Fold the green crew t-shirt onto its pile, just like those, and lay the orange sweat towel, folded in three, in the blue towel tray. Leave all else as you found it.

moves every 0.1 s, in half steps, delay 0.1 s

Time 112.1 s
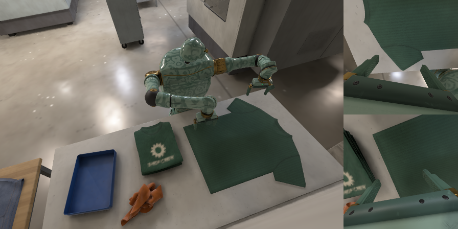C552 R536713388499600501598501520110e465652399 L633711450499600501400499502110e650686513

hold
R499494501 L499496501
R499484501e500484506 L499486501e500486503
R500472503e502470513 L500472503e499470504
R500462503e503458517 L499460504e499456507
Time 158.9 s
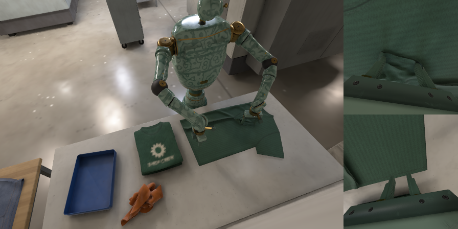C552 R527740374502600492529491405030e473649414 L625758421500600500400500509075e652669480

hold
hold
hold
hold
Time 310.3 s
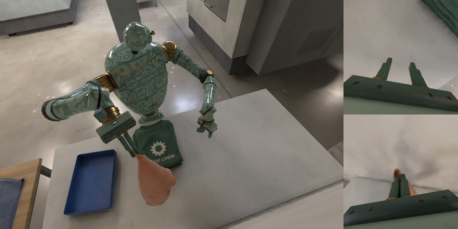C552 R466614301555546430421500438003e371619357 L538721380506600494438508578046e544671455

R544466515493498496500
R544466515493500496500
R544466515494500494500
R544466515494498494500
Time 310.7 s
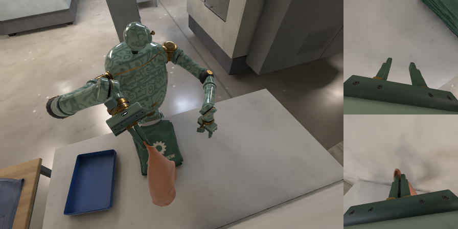C552 R475607304556541428422500438003e379615357 L538721380506600494438509578046e544671455

R544466515494498494500
R544466515494498494500
R543468517494500494500
R535480515496500496500
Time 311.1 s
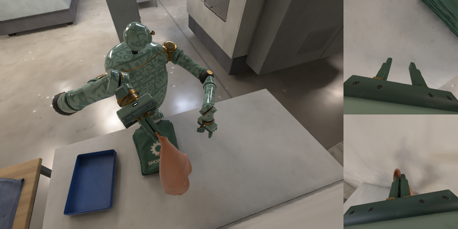C552 R485600307559536428422500437003e387611358 L538721380506600494438509578046e544671455

R530492512
R531498514
R535498515499500499500
R540496519
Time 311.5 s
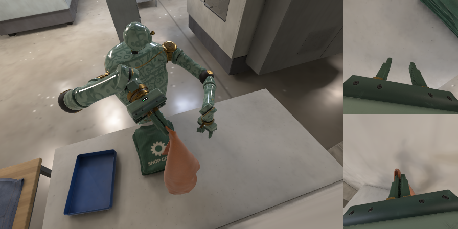C552 R492599310559534427422500437003e394609359 L538721380506600494438508578046e544671455

R544496521
R547498521499500499500
R550498521497500497500e540488514
R550498521
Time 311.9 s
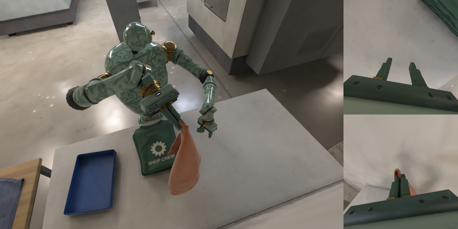C552 R502598314559533427422500437003e402607360 L538721380506600494438509578046e544671455

R548496522
R547496521499498499500
R545496519
R541498518499500499500
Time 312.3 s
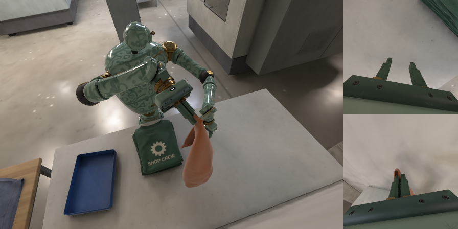C552 R513598318560532427422500437003e411606364 L538721380506600494438509578046e544670455

R538498518499500499500
R534498517
R526496514499500499500
R513496507
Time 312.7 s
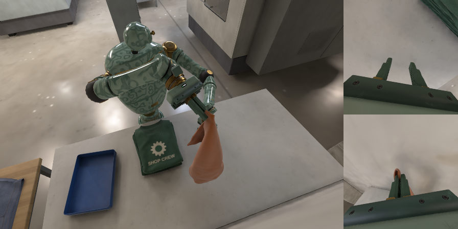C552 R521598321560531426422500437003e420605367 L539721380506600494438508578046e544671455

R503498503
hold
hold
hold
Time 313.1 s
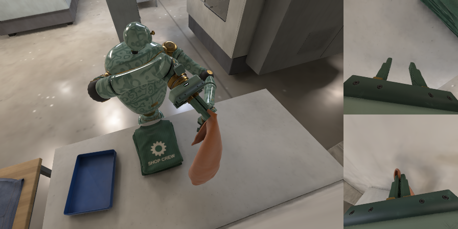C552 R522598322560531426422500437003e422605368 L538721380506600494438508578046e544670455

hold
hold
hold
hold
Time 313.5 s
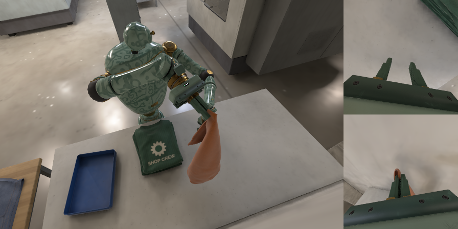C552 R522598322560531426422500437003e421605368 L538721380506600494438508578046e544671455

hold
hold
hold
hold
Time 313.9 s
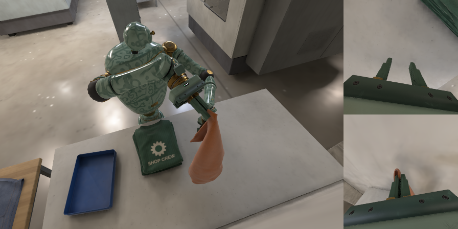C552 R522598322560531426422500437003e421605368 L538721380506600494438508578046e544671455

hold
hold
hold
hold
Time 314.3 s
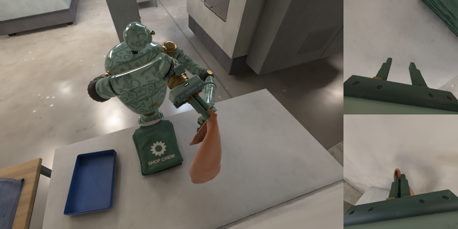C552 R522598322560531426422500437003e421605368 L538721380506600494438508578046e544671455

hold
hold
hold
hold
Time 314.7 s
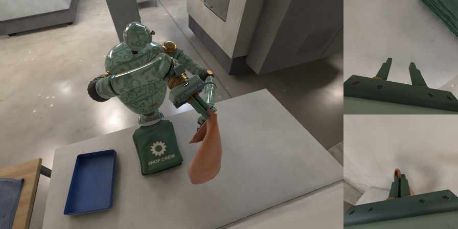C552 R522598322560531426422500437003e421605368 L538721380506600494438508578046e544671455

hold
hold
hold
hold
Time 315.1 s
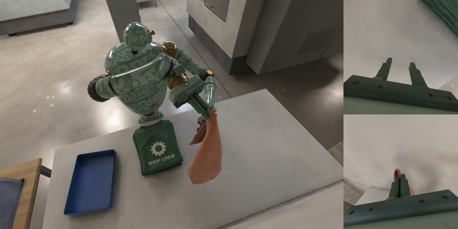C552 R522598322560531426422500437003e421605368 L538721380506600494438508578046e544671455

hold
hold
hold
hold
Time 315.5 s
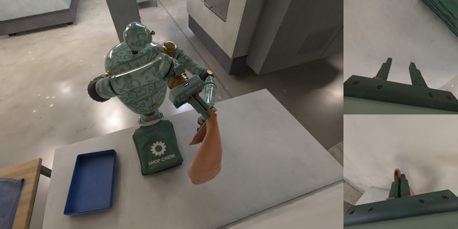C552 R522598322560531426422500437003e421605368 L538721380506600494438508578046e544671455

hold
hold
hold
hold
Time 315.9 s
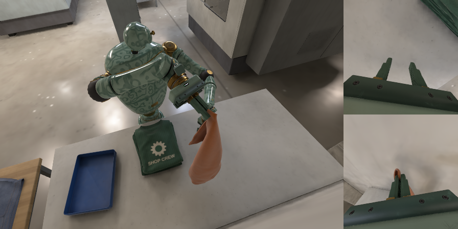C552 R522598322560531426422500437003e421605368 L538721380506600494438508578046e544671455

hold
hold
hold
hold
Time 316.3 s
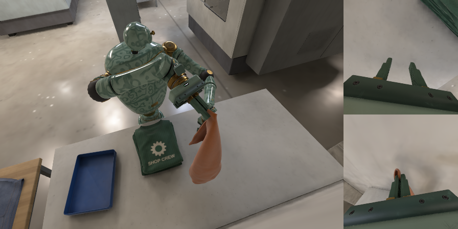C552 R522598322560531426422500437003e421605368 L538721380506600494438508578046e544671455

hold
hold
hold
hold
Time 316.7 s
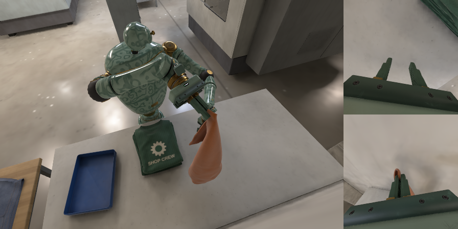C552 R522598322560531426422500437003e421605368 L538721380506600494438508578046e544671455

hold
hold
hold
hold
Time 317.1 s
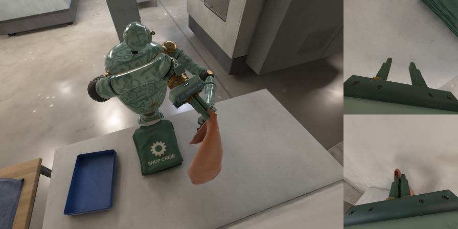C552 R522598322560531426422500437003e421605368 L538721380506600494438508578046e544671455

hold
B500502499
B501508497
B502515493
B503523489
